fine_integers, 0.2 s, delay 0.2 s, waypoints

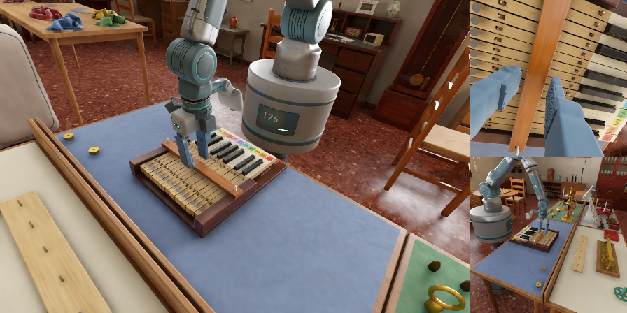R 473 -127 808, -12 4 -99, -94 31 12, 36. Base. Camera 920 119 1196, -76 -25 -60, -39 92 10
47252,-12670,80812,17917,-24891,-1535,3599,0,0,0

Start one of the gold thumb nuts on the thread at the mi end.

48133,-19897,80812,19345,-23925,-1159,3599,65,24,7
